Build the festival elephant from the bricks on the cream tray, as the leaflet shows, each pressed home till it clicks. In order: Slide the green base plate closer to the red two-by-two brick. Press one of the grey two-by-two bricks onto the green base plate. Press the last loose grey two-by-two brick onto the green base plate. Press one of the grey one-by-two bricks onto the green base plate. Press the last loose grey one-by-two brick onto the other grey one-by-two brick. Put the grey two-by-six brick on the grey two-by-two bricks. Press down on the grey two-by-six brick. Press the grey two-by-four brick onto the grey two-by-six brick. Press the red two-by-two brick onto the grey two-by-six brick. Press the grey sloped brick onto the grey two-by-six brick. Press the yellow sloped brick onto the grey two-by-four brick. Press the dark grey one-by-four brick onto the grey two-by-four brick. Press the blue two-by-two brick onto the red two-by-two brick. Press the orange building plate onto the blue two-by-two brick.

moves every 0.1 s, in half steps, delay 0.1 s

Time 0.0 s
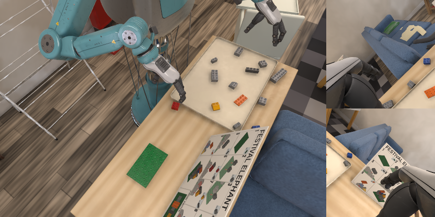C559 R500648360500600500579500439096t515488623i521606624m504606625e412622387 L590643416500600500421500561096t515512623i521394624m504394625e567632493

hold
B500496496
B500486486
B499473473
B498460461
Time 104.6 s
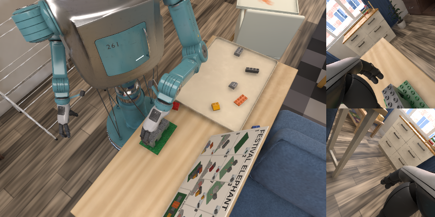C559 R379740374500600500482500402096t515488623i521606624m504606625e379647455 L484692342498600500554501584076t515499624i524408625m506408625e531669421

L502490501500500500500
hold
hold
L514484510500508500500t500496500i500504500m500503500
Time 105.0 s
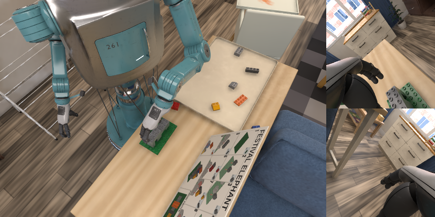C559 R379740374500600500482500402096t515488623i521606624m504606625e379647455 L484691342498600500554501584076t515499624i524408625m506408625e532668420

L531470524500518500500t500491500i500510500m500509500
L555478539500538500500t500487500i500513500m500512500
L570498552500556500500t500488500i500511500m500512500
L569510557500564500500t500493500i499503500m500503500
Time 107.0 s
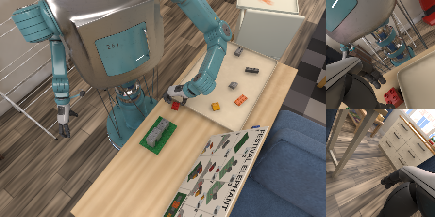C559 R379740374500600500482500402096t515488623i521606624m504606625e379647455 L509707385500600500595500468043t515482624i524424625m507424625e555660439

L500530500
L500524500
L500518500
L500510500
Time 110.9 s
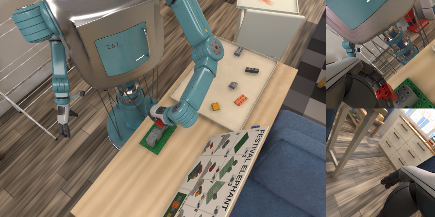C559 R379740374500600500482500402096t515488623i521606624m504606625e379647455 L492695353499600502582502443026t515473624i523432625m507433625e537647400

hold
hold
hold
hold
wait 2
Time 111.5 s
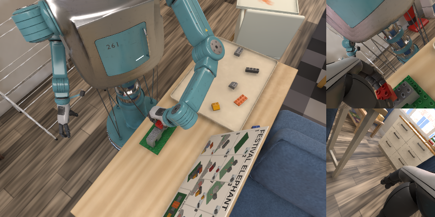C559 R379740374500600500482500402096t515488623i521606624m504606625e379647455 L492696352499600502582501443026t516473624i523432625m507433625e537645399

hold
L498502501499500502500
L497504503
L497508503
L498512499
L498518499
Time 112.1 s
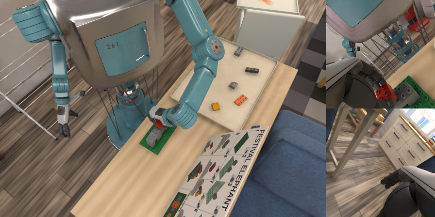C559 R379740374500600500482500402096t515488623i521606624m504606625e379647455 L491697353499600501582502443026t516473624i523432625m507433625e537646399

L500520500
L501516498
L499512498t501477493i499513496m499513495
L498512499
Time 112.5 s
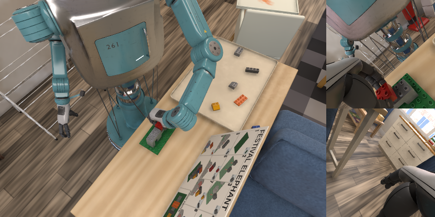C559 R379740374500600500482500402096t515488623i521606624m504606625e379647455 L491701353498600501582502443026t516473624i523432625m507433625e536647399

L500512500
L500510500
L500512500
L502518501
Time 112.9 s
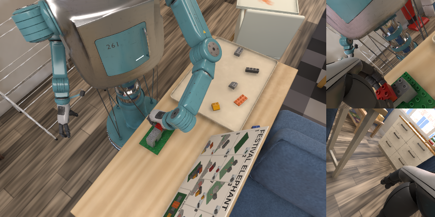C559 R379740374500600500482500402096t515488623i521606624m504606625e379647455 L491702352498600501582502444026t515474624i524433625m506433625e535648399

L502520501
hold
L502516501
hold
Lt502475492m500511496
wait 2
L500508500t501487497i499506499m499506498
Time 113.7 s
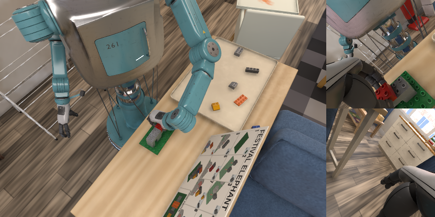C559 R379740375500600500482500402096t515488623i521606624m504606625e379647455 L491703352498600501582502443026t516474624i524433625m507433624e535648399

L498500501500500500500t499500500i500501500m499500500
Lt500501500i500499500m500499500
L499500502t500501500i500498500m500499500
L500494500t500501500i500498500m500498500
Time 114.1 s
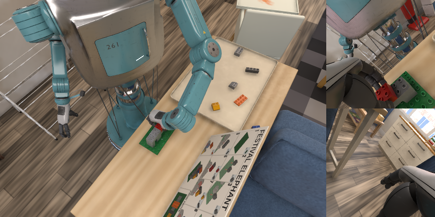C559 R379740374500600500482500402096t515488623i521606624m504606625e379647455 L491703353498600501582502443030t515476624i524432625m506432625e535648399

L500484500t500502500i500497500m500497500
L500472500t500506500i500494500m500493500
L500464500i500494500
L500452500
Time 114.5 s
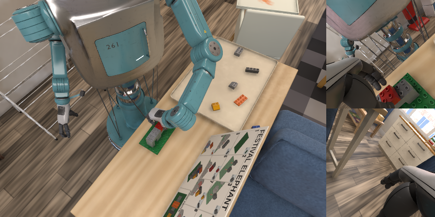C559 R379740374500600500482500402096t515488623i521606624m504606625e379647455 L491698353498600501582502443041t515481624i524426625m506425625e537647399

L500446500
L500464500
L500488500
hold
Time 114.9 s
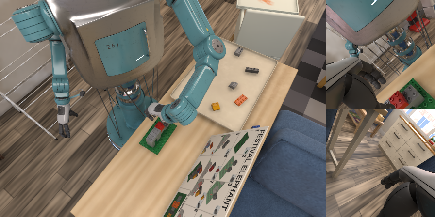C559 R379740374500600500482500402096t515488623i521606624m504606625e379647455 L490690353498600501582502443043t515483624i524424625m506424625e538645399

hold
hold
Le491512504
Le477530508
Le468538509
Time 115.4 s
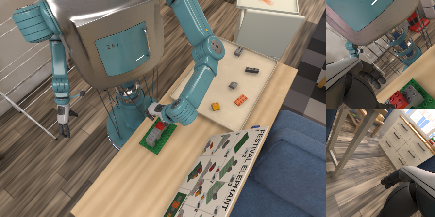C559 R379740374500600500482500402096t515488623i521606624m504606625e379647455 L491690353498600501582502443044t515483624i524424625m506424625e538645399

Le464536508
Le462532508
Le463528506
hold
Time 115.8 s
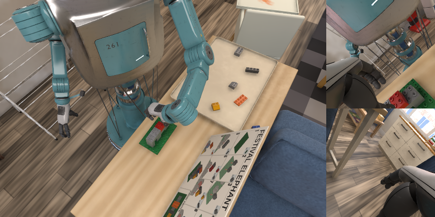C559 R379740374500600500482500402096t515488623i521606624m504606625e379647455 L491690353498600501582502444044t515483624i524424625m506424625e528654401

L498500499500500500500
hold
L500500500
hold
L507500504
L528502517500496500500e534502518
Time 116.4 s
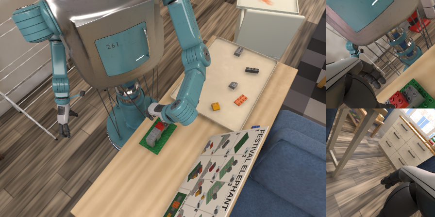C559 R379740374500600500482500402096t515488623i521606624m504606625e379647455 L491690353498600501582502443044t515483624i524424625m506424625e528655401

L554504535500490500500e570498539
L582506553500478500500e607492569
L602506565500464500500e620486595
L608506571500452500500e607492619
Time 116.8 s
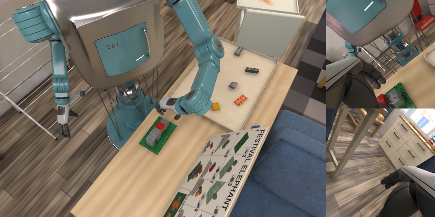C559 R379740374500600500482500402096t515488623i521606624m504606625e379647455 L504691361499600500589501454044t515483624i524424625m506424625e541654409

L610506574500444500500e584496633
L610508574502438501500
L610508572502434501500
L611512570500434500500e536476640
